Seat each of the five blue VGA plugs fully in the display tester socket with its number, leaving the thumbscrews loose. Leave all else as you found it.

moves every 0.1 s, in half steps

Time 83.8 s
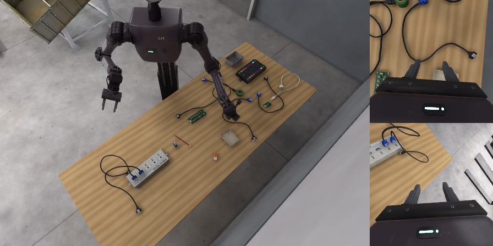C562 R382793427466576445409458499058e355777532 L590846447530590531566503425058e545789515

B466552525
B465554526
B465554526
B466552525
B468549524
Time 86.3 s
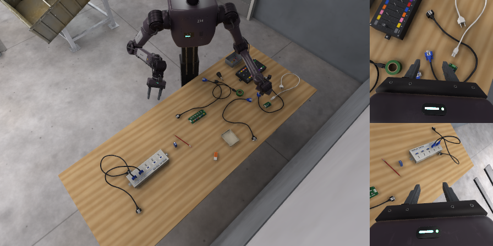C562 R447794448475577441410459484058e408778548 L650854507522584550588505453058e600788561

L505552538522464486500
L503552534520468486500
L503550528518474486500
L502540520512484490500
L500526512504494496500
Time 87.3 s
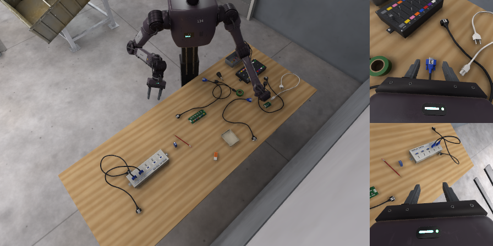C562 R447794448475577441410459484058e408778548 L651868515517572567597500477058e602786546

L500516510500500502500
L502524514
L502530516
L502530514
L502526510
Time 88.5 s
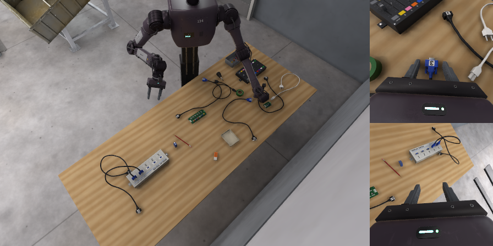C562 R447794448475577441410459484058e408778548 L652878518516572568597501477058e601785540

hold
hold
L500498502500500500460
L500498502500500500466
hold
hold
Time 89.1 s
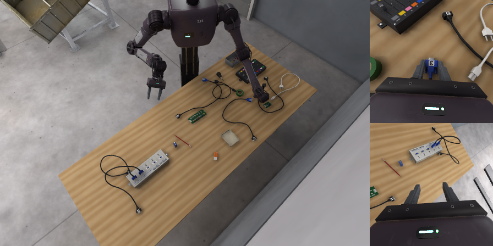C562 R447794448475577441410459484058e408778548 L652878518516572568597501477033e601785540

hold
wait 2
L498490502
L500478502
L502460504498500498500
L506440506496502496500
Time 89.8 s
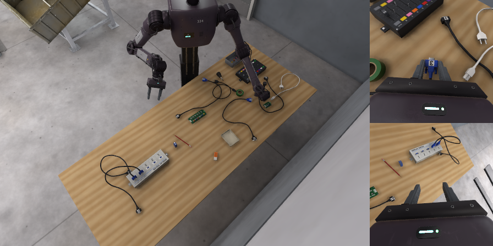C562 R447794447475577441410459484058e408778548 L653873518516572567597500477033e601786546

L514422512494504494500
L522410516490508488500
L534406521484512480500
L544406523481514474500
L548406523477514468500
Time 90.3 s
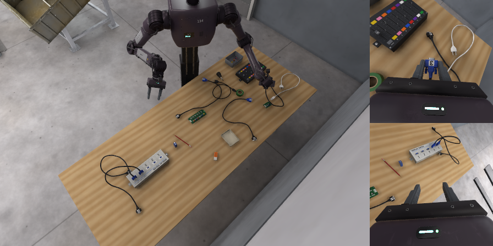C562 R447794448475577441410459484058e408778548 L662847523536577553592478468033e606783571

L546406523475514461500
L544402517471510461500
L540400513469504465500
L534398507467496469500
L530398501463490473500
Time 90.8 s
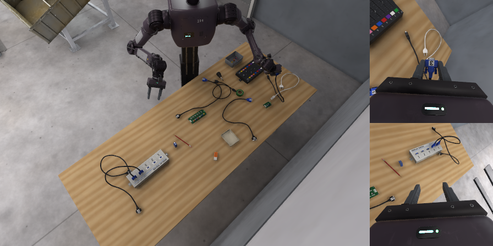C562 R447794448475577441410459484058e408778548 L673820526562573529578442478033e611770593

L524402496458486479500e487490528
L518406494454484481500e478504516
L514408488452486481500
L510408484454488483500
L506408478454490483500
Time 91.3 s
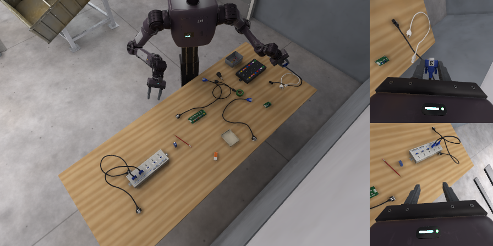C562 R447794448475577441410459484058e408778548 L678794522572570506568429517033e604773597

L503404470452492483500
L497400462452494483500
L493396456452496483500
L491394454452498483500
L491392454454500483500
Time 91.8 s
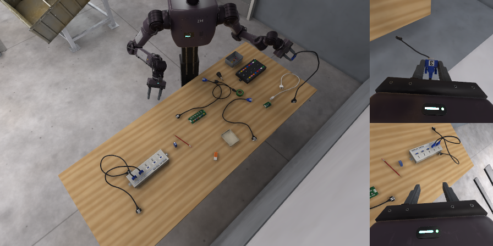C562 R447794447475577441410459484058e408778548 L677769512580557482557434549033e598781588

L491400460460502485500
L491414466466502487500
L494438476476502492500
L496462488486502494500
L496482496
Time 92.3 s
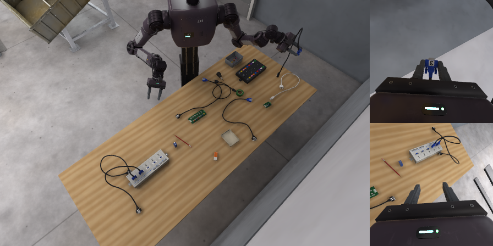C562 R447794447475577441410459484058e408778548 L675749503585542467552445565033e599786576

hold
hold
hold
hold
hold
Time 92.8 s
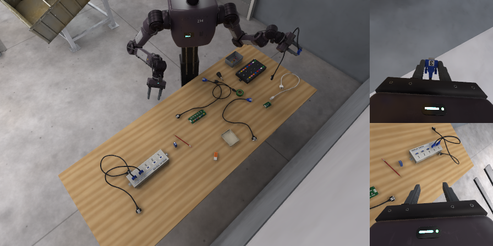C562 R447794448475577441410459484058e408778548 L675748503585541467552445565033e599786576

hold
hold
B501499500
B503495498
B507488495
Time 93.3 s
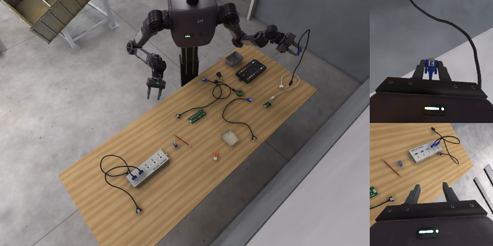C562 R447793447475576441410458484058e408778548 L675748502585541467552445565033e599786575

B511481492
B515475489
B519469486
B522464484
B525459482
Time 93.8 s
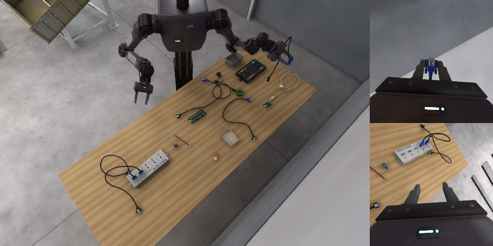C562 R427794439472577442410459489058e394779542 L657748484583541463555444562033e586785561

B527454480
B529450479
B531447477
L496496504 B533444476
B534442475
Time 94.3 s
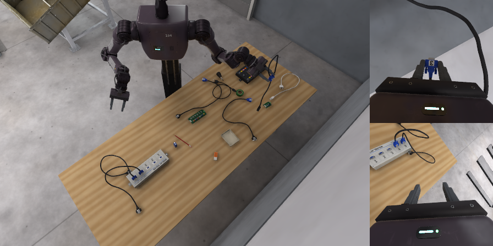C562 R386794426467577445409459497058e365778532 L620748448579541455561445557033e558785535

B535441474
B536440474
B535440474
B534441475
B534443475
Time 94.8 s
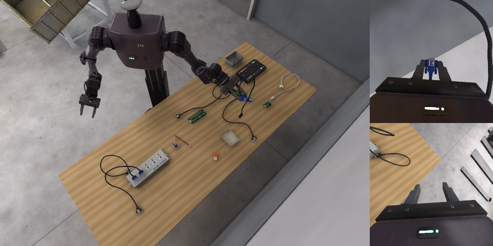C562 R341794416462577448409459506058e331778524 L576748415575541448566444551033e523786507

B533445476
B530448477
B528452480
B526457481
B523462483
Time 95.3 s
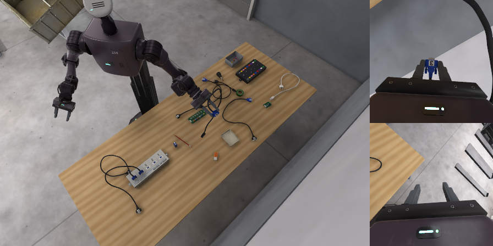C562 R304794412458577452410459514058e302778520 L537748391570541442570444545033e491786486

B520467486
B517472488
B513478490
B509485493
B506491497
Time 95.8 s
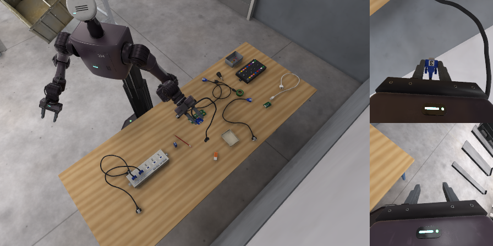C562 R286794411456577453410459517058e287778519 L518748381568541439571444542033e475786477

hold
hold
hold
hold
hold
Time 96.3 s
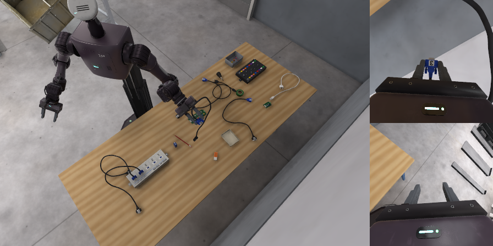C562 R287793410456576453411458517058e286778518 L520748381568541439572445542033e474786476

hold
hold
hold
hold
hold
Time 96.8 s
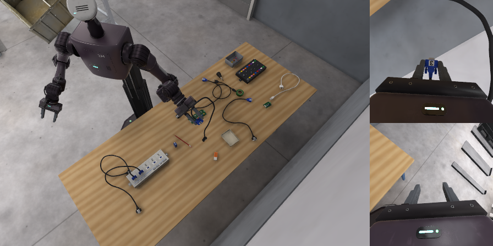C562 R286794410456577453411459517058e286778518 L519748381568541439572444542033e474786476

hold
L492510496504504498500
L484524486512508496500
L473544471522512494500
L461562461530518491500
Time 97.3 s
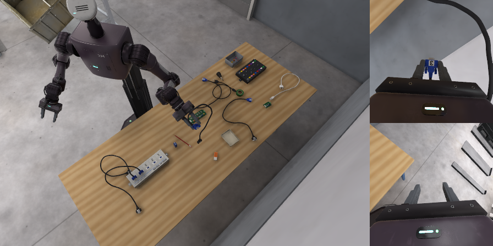C562 R286794410456577453411459517058e286778518 L515756376565546440572437530033e477784478

L457574455536522487500
L453578451538524485500
L451576449538524485500
L451574449534520485500
L449574449522512486500
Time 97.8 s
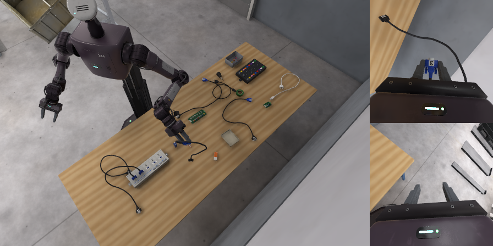C562 R287794410456577453411459517058e286778518 L503776363561556445565424494033e491773473

L445578449512506492500
L439580451498496504500
L429578457486490516500
L417572472477486528500
L406568488471484535500
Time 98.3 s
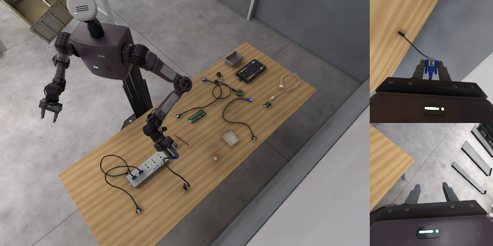C562 R287794410456577453411459517058e286778518 L483800350559559445572431503033e496765456

L400562506471486537500
L396560520473486539500e468530481
L393558530477486540500e464534487
L395560536479486540500
L399566534483484540500
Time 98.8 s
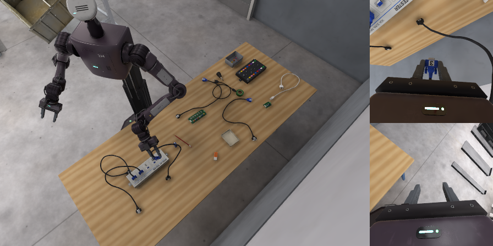C562 R286794410456577453411459517058e286778518 L455818357544566439590466528033e488773451

L407572528487482538500
L420582516489476536500
L434588505489470530500
L452590497490466522500
L466590491490466516500
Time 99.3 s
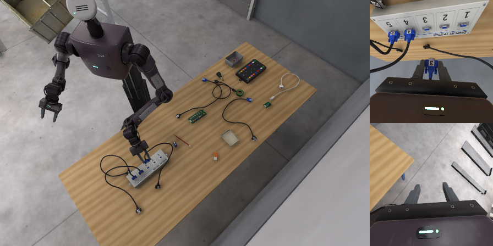C562 R286794410456577453411459517058e286778518 L436843358541571443584495554033e465788454

L480586494494472510500
L490576498496478504500
L498564502496486502500
L500554502498494502500
L502538504500498500500e486502496
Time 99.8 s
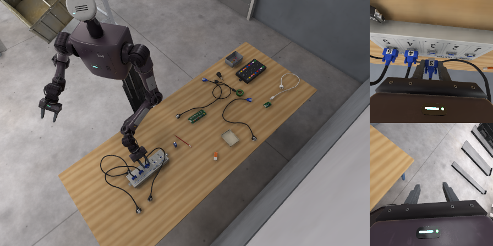C562 R286794410456577453411459517058e286778519 L434861357547570447575500566033e448793453

L504520502
hold
L502500502
hold
hold
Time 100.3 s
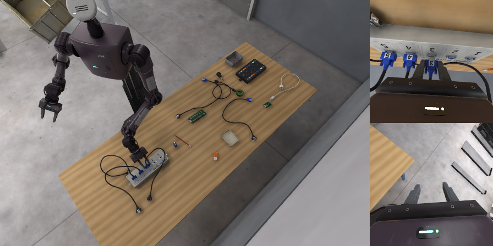C562 R286794410456577453411459517058e286778518 L434863357548570447575500567033e448793453

hold
hold
hold
L504500500
hold
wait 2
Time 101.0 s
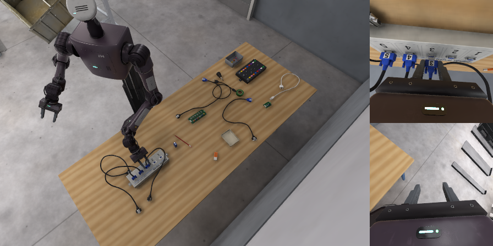C562 R286794410456577453411459517058e286778518 L434864357548570447575500567033e448793453

L502500500498498500500
L502502498
L500502500498498500500
hold
L500502502
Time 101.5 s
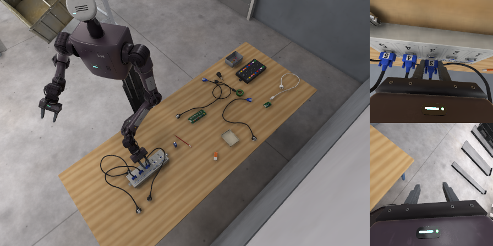C562 R286794410456577453411459517058e286778518 L434864357549569447574500568033e447793452

L502506502
L502510502
L504516500
L504520500
L504524500
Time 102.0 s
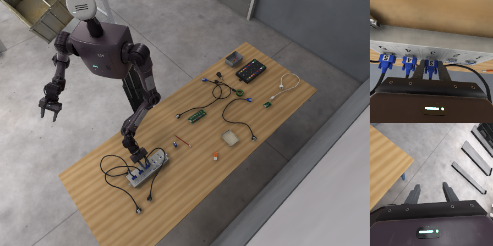C562 R286794411456577453411459517058e286778518 L434866357549568446573501568033e445793452

L504524500
L504522500
hold
hold
L504514500
L504506500
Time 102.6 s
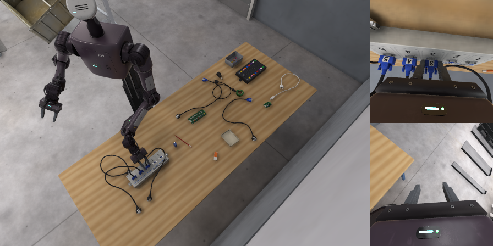C562 R286794411456577453411459517058e286778518 L434866357549568446573501568033e445793451

L504500500
L504496500
hold
L504494500
hold
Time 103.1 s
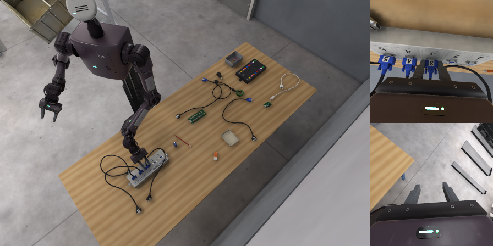C562 R286794410456577453411459517058e286778518 L434866357548570447574500568033e446793452

hold
hold
hold
L504494500498500498510
hold
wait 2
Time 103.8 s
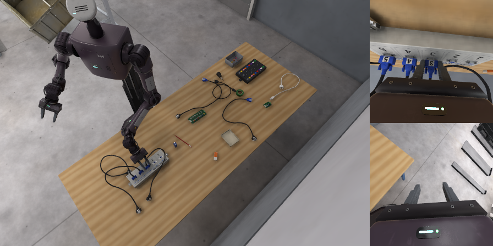C562 R286794410456577453411459517058e286778519 L434866357548570447574500568033e446793452

hold
L502500504
L496498508
L488492516
L477482530500500502515
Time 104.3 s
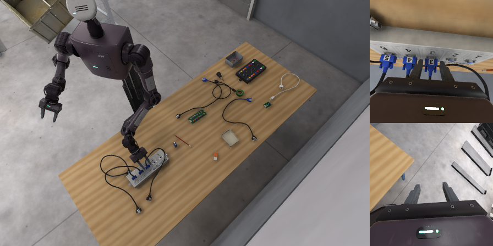C562 R286794410456577453411459517058e286778518 L434865358549569447574500568043e446793453

L469470547500502502500
L475464562500506502500e529500527
L495464570500510504500
L521468574502516504500
L543472573504524500500
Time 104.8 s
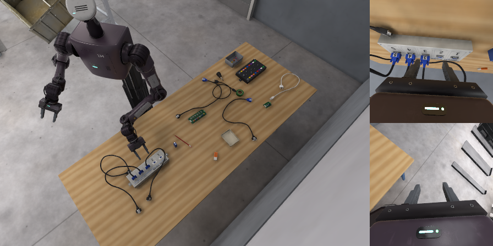C562 R286794410456577453411459517058e286778519 L430856375542571443579502561058e458792463

L555476569506532496500e615458556
L559478565506538492500e623438550
L559478561508542488500
L555480557512544482500
L553482557512540478500
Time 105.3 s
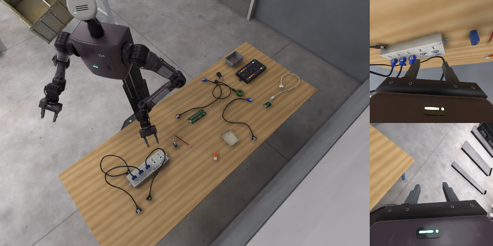C562 R286794410456577453411459517058e286778518 L445850392526573437595490528058e489774476

L553484555512536478500
L545486547510528480500
L533490533506518486500
L520494520502508492500
L508496508500502496500
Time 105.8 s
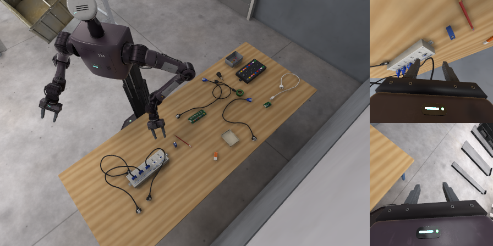C562 R286794410456577453411459517058e286778518 L455847403523574437597474505058e502758475

hold
hold
hold
hold
B499503502
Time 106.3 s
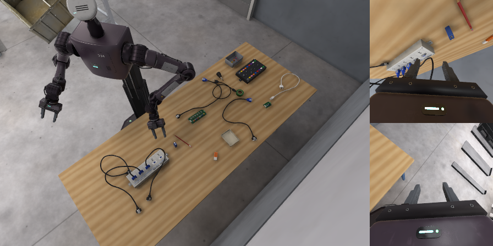C562 R286794410456577453411459517058e286778518 L456847403524574437596473505058e502758475

B496512507
B492525514
B489537521
L514502502 B486545527
B483551530
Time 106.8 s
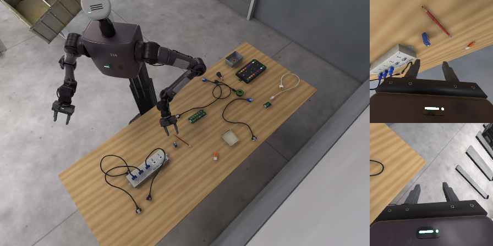C562 R312794405459577450410459510058e300778513 L482847410529574439596473512058e520758483

B482553530
B484550529
B486544527
B488536522
B492526515
